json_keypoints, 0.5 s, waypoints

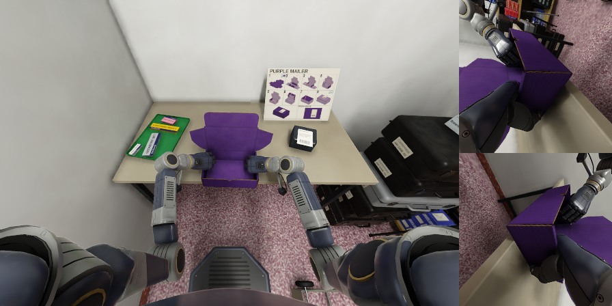R 519 -124 819, 61 -8 -79, 0 100 -10, 7, tips 12 38 123, 20 60 123, 4 59 124, -12 57 121, -28 65 109. L 530 117 830, 62 2 -78, 0 100 3, 4, tips 17 -40 122, 21 -59 123, 4 -59 123, -12 -61 120, -28 -60 109. Base. Head 0 52. Camera 103 2 1459, 62 0 -79, 0 -100 0
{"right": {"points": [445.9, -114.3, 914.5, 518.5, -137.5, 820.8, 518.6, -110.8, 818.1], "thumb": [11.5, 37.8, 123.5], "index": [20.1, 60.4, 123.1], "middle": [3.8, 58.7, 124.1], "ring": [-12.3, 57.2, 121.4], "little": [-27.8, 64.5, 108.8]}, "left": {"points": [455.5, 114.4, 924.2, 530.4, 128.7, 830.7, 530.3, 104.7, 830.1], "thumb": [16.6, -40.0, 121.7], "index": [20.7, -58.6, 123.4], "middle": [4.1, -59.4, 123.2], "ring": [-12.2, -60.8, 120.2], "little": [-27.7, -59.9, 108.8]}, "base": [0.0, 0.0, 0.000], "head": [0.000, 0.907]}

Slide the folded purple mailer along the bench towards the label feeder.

{"right": {"points": [476.7, -124.0, 922.0, 550.4, -135.5, 827.5, 551.2, -115.5, 827.8], "thumb": [15.8, 45.6, 121.7], "index": [20.3, 61.2, 124.5], "middle": [4.1, 57.5, 124.0], "ring": [-12.3, 57.0, 121.3], "little": [-27.9, 64.5, 108.8]}, "left": {"points": [480.3, 113.6, 923.6, 553.1, 122.5, 828.1, 553.3, 102.5, 828.4], "thumb": [20.9, -66.2, 108.7], "index": [20.8, -47.9, 120.5], "middle": [4.1, -51.6, 121.4], "ring": [-12.2, -59.9, 120.3], "little": [-27.6, -59.7, 108.7]}, "base": [-0.1, -0.1, -0.001], "head": [0.001, 0.907]}
